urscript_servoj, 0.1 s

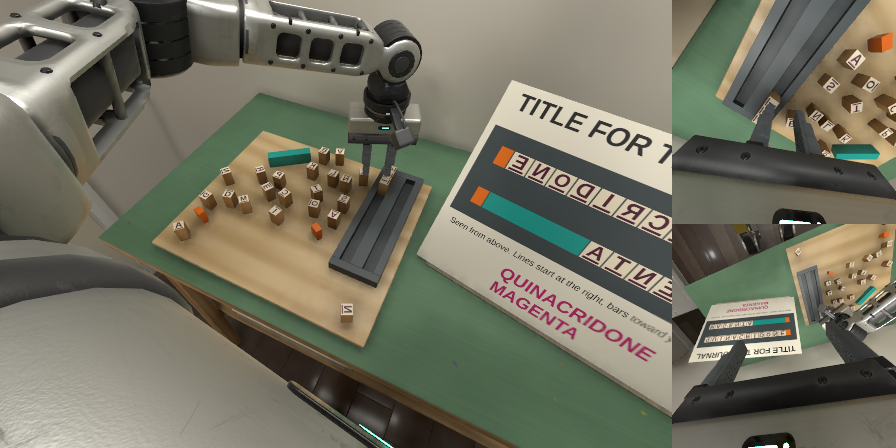R joints 142 0 -112 64 -35 98 -123, 402 28 463, 0 0 -100, 0 100 0, 110. L joints 86 36 -101 80 89 -76 73, 514 202 83, 0 0 -100, -48 88 0, 28. Torso joints 431. Base. Head 32 53. Camera 103 39 495, 51 31 -80, 52 -85 0
servoj([2.4752, 0.0005, -1.9505, 1.1118, -0.6183, 1.7140, -2.1420]) # right
rq_move(0) # right
servoj([1.4931, 0.6353, -1.7605, 1.4012, 1.5477, -1.3279, 1.2787]) # left
rq_move(190) # left
set_torso([0.431])
set_base([0.000, 0.000, 0.0000])
set_head([0.5501, 0.9315])

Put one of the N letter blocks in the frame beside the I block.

servoj([2.4760, -0.0004, -1.9502, 1.1103, -0.6180, 1.7154, -2.1423]) # right
servoj([1.4905, 0.6951, -1.7554, 1.4455, 1.5376, -1.3290, 1.6918]) # left
set_head([0.5498, 0.9304])
